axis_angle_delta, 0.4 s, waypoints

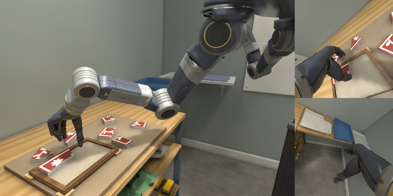R 507 -325 1177, 0 0 -100, 100 0 0, 96, tips 15 -12 123, 21 106 124, 4 106 125, -13 107 122, -28 104 102. L 352 583 947, 1 1 -100, -87 -49 -1, 71, tips 15 -3 124, 24 -90 125, 6 -90 125, -10 -40 66, -22 -39 59. Base. Camera -235 653 1253, 81 -51 -29, -54 -84 0

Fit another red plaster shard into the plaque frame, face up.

right position: 0.0 -0.2 0.0; rotation: 0.86 -0.51 0.02 0.1
left position: 7.6 -14.1 -1.2; rotation: -0.03 0.01 1.00 20.0; gripper: 7.1; thumb: 0.0 0.0 0.0; index: 0.0 0.0 0.0; middle: 0.0 0.0 0.0; ring: 0.0 0.0 0.0; little: 0.0 0.0 0.0
base: 0.0 0.0 0.0
